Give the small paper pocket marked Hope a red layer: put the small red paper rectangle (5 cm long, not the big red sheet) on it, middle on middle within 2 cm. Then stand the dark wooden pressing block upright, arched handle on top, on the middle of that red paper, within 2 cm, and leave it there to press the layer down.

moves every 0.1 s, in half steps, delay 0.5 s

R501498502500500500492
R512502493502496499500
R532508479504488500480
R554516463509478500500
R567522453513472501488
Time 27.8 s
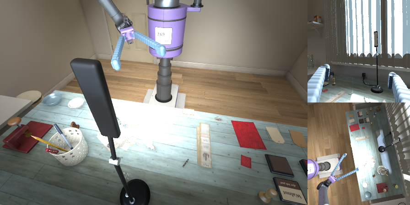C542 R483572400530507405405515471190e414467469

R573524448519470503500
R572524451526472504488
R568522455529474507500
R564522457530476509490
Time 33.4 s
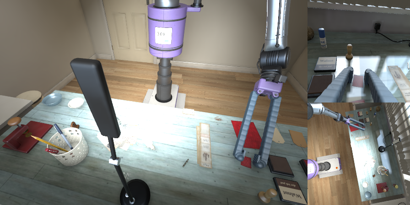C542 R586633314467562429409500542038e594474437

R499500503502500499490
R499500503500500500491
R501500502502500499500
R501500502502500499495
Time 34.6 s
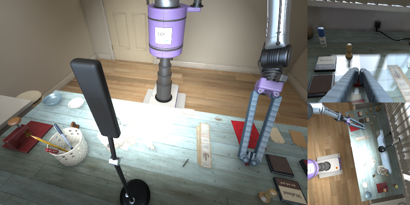C542 R586633314468564431410500543001e593472436

R494450511
R491460515
R493476510
R498490505
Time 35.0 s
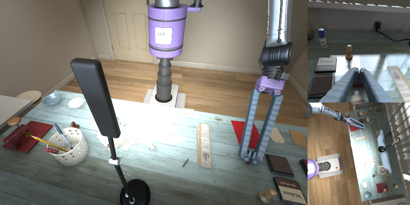C542 R586629314468565431409500542001e592468437

hold
hold
hold
R492488512507496501500
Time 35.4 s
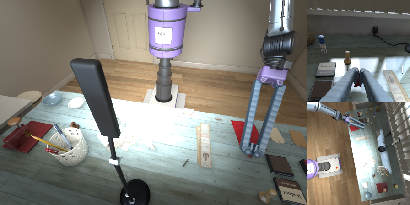C542 R584621317468565431409501542001e591460439

R484478524513490505500
R478470534518482505500
R476472541523478507500
R473476543525474507500
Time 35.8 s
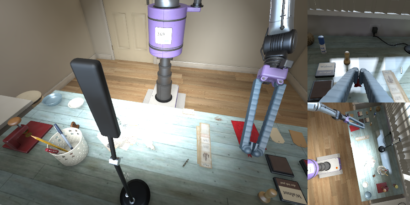C542 R584621317468565431410500543001e591459439

R474478540524472505500
R474482540524472505500
R476484539524470505500
R478488538523470503500
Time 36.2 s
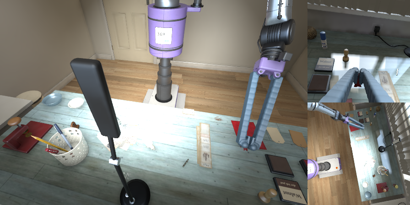C542 R581617322472570435406493533001e586451440

R478488538522470499500
R478490538519468498500
R478492538517466499500
R477494536516466497500
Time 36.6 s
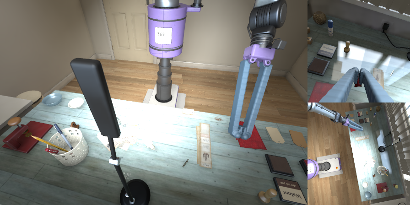C542 R575613332483581443401485507001e572433442

R478496538515466495500
R478496538513464494500
R476500541511464495500
R477502543510464493500
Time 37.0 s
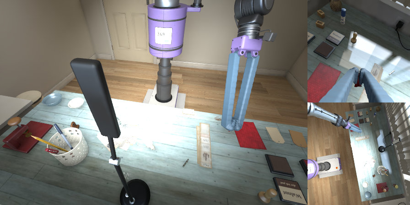C542 R571611338494587451402485485001e562426442

R476502541507464490500
R476500541504464489500
R478498538504462489500
R478498540503464488500
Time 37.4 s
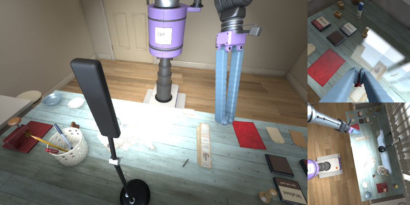C542 R567610345508591459410490459001e549420442

R478500540501464487500
R478500540500464485500
R476500541497466484500
R475500542495468483500
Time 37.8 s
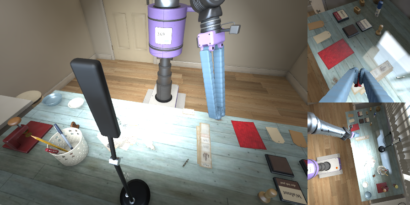C542 R562610353523591467423496436001e535419441

R475500544494468481500
R474500544493470479500
R471504548490470478500
R469506553490474476500
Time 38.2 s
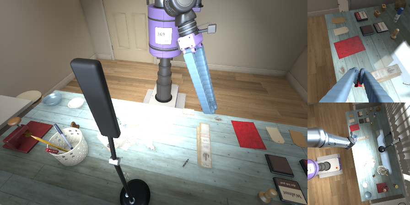C542 R558611361540588475443502418001e520420439

R467508554490478476500
R473510547491484480500
R479510537494490485500
R489504525
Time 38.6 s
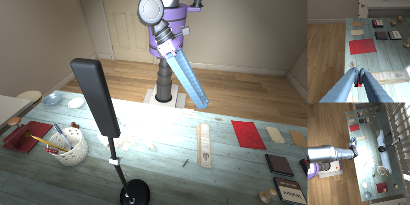C542 R552611371556580480463503407001e504426437

R495498509501498497500
hold
hold
R501498502
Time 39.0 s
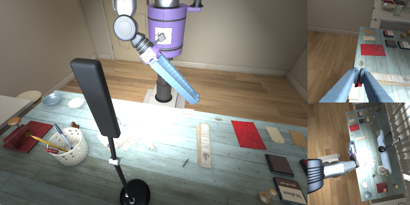C542 R545614381570569483477500403001e485437435

hold
R502496504
hold
hold
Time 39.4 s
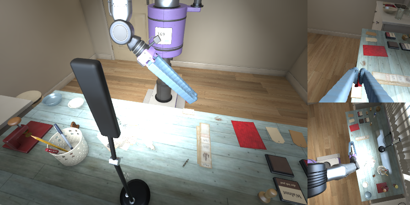C542 R544614383572567484478500402001e481441434

R501496502
hold
hold
R500514500
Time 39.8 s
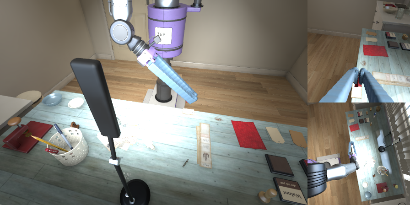C542 R545614383572567484478500402001e481440434

R499532498
R498548496
R498552495
R498550496
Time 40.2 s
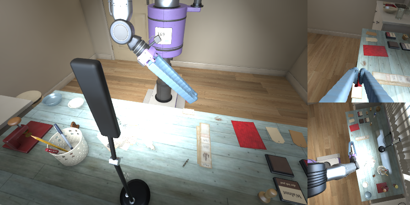C542 R545614383572568484478500402001e481440434

R499540498
R500528500
R501518502499502503527
hold
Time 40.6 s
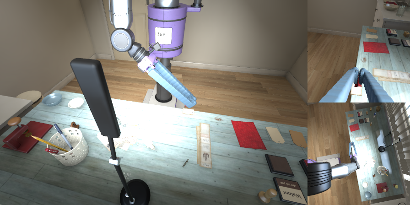C542 R544624382572567485479501402001e480449431

hold
hold
hold
hold
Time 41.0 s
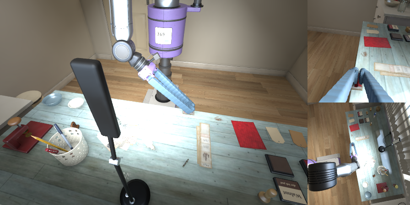C542 R544631382572567485479501402002e479456429

hold
hold
R498496501
hold
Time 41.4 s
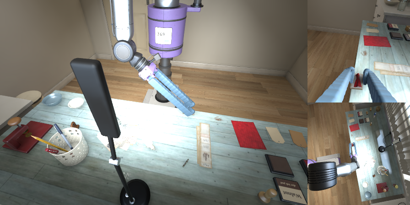C542 R544632382572568484478500402028e479456428

hold
hold
R500472500500500500515
R496444500500500500534
R478422499500504500500
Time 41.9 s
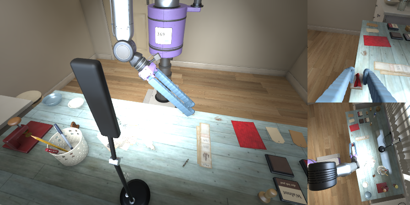C542 R544632382572568484478500402028e479456428

R456416495500510500500
R426430491499516498500
R405452487499522498500
R394474483501526497500
R392482482501526497500
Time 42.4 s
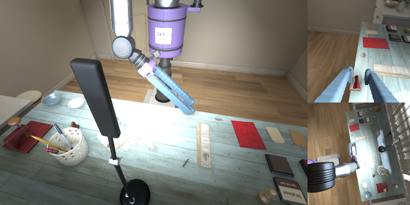C542 R544626381572568484478500402052e480451430

R391488485500528500500
R391492485500530500500
R391494485500530500500
R388498484500530500500
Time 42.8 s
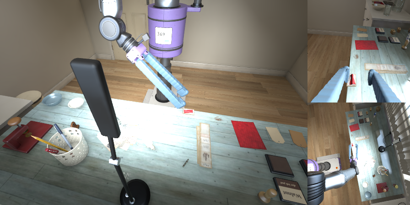C542 R529612380569568474466499406062e471438439

R388498484499532503500
R390496483499532503500
R390496483499532503500
R390496483500530500500
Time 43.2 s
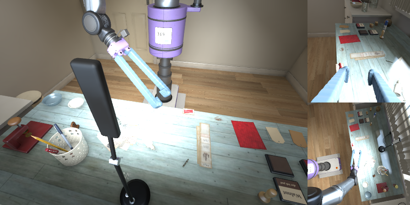C542 R502610376562567459445500417062e454436450

R390496483500530500500
R388496484499532503500
R391498485499530503500
R391496485499528503500
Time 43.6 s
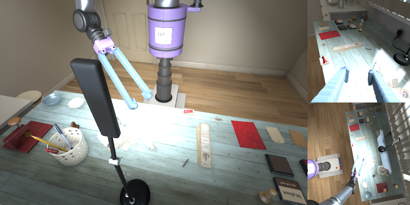C542 R480610372553566447429500429062e446436455

R388496484499528503500
R388496484499528503500
R391498485499526503500
R390500483499524503500
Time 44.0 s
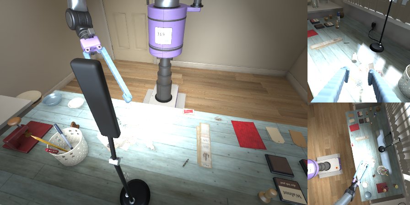C542 R456610369540566437415501447062e437437462

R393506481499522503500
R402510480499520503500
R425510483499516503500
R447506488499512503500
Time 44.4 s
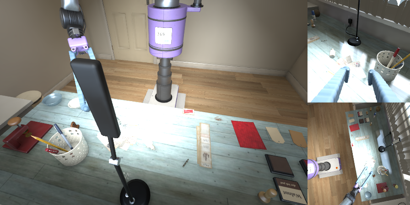C542 R428610365526566429406501466062e429439467

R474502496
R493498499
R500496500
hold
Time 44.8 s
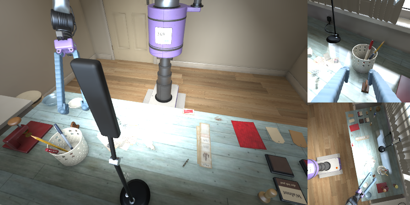C542 R408612362517566427402501479062e425443469

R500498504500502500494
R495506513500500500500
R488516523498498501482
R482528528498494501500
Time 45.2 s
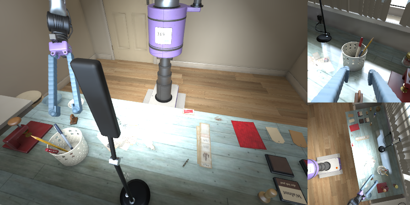C542 R401613360513566426401500483062e424446469

R484538529500492500494
R488544523
R491540515500498500500
R499530507
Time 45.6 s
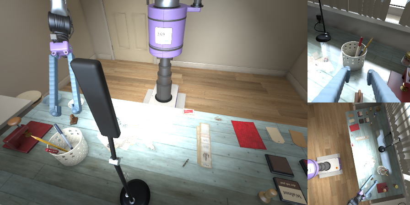C542 R401614361512566426401500484056e423446470

R499520503
R501510502
R500502500
hold
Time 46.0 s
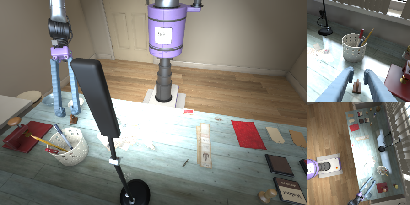C542 R397624367516566426402500479035e416456472

R501496502500500500466
hold
hold
hold
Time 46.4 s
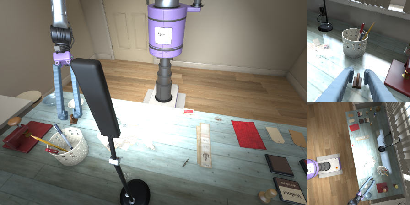C542 R397628367516566426402500479035e415459472

R501494502
R501484502
R501472502
R503460503
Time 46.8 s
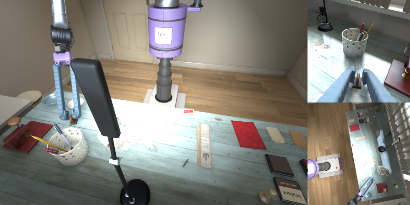C542 R397628367516566426402500479008e415459472

R507452501
R513450501
R519460503
R512476501
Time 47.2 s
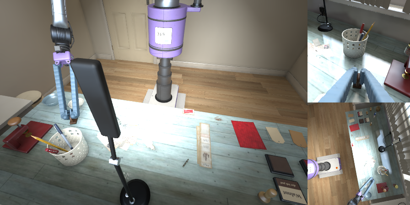C542 R397627367516566426402500479007e415458472

R505490502
hold
hold
R524488505500496500500
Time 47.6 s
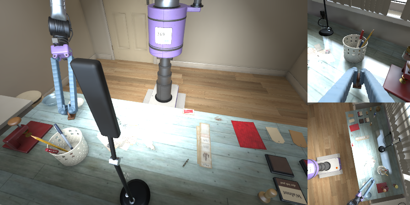C542 R398618368515566426402500480007e418450473

R551478506500492500500
R578472509500488500500
R598474514500482500500
R609478513499478498500
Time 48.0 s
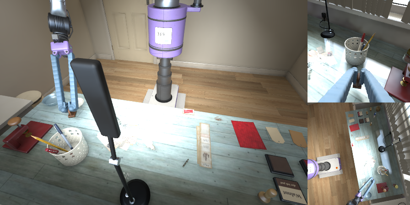C542 R400616368516566426402500479007e419447473

R610484513501476497500
R611488514501474497500
R613490514501472497500
R613494514499472498500
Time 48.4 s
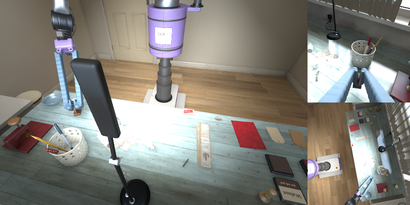C542 R412612369520566427404499473007e425441472

R613496514499472498500
R611494514500470496500
R611492514501470497500
R611494514501470497500
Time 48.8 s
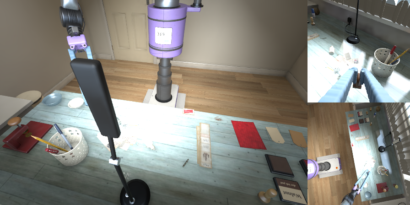C542 R433609371529566431408499460007e430437469

R613494514499470498500
R611492514499470498500
R609492515501470497500
R611492514501468497500
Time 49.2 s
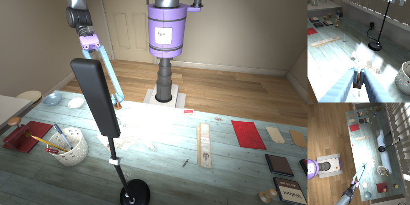C542 R458609373543566438418499443007e437435463

R610494513499468498500
R609494513499470498500
R611494514499472498500
R609496515499472498500
